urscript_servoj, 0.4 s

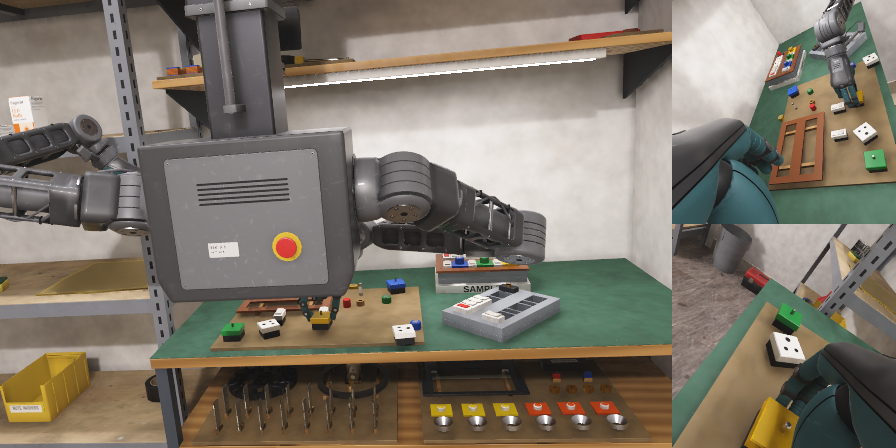R joints 48 51 -75 133 63 -56 -8, 313 -37 53, 0 0 -100, 10 100 0, 39, tips 15 22 124, 23 76 125, 6 76 125, -10 40 62. L joints 63 117 -46 127 136 -70 -46, 321 383 329, 1 1 -100, -51 86 0, 96, tips 15 12 123, 21 -106 124, 4 -106 125, -13 -107 122. Torso joints 378. Base. Camera -924 -256 538, 97 13 -21, 12 -99 -8
servoj([0.8392, 0.8845, -1.3132, 2.3127, 1.1068, -0.9847, -0.1468]) # right
rq_move(152) # right
set_thumb([0.015, 0.022, 0.124]) # right
set_index([0.023, 0.076, 0.125]) # right
set_middle([0.006, 0.076, 0.125]) # right
set_ring([-0.010, 0.040, 0.062]) # right
servoj([1.0976, 2.0359, -0.8089, 2.2167, 2.3785, -1.2288, -0.8069]) # left
rq_move(0) # left
set_thumb([0.015, 0.012, 0.123]) # left
set_index([0.021, -0.106, 0.124]) # left
set_middle([0.004, -0.106, 0.125]) # left
set_ring([-0.013, -0.107, 0.122]) # left
set_torso([0.378])
set_base([0.000, 0.000, 0.0000])

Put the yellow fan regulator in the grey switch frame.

servoj([0.8978, 1.1034, -1.2225, 2.3971, 1.3082, -0.9616, -0.2042]) # right
rq_move(191) # right
set_thumb([0.017, 0.043, 0.119]) # right
set_index([0.022, 0.064, 0.123]) # right
set_middle([0.006, 0.065, 0.122]) # right
set_ring([-0.010, 0.041, 0.057]) # right
servoj([1.0979, 2.0350, -0.8057, 2.2155, 2.3795, -1.2314, -0.8049]) # left
set_torso([0.377])
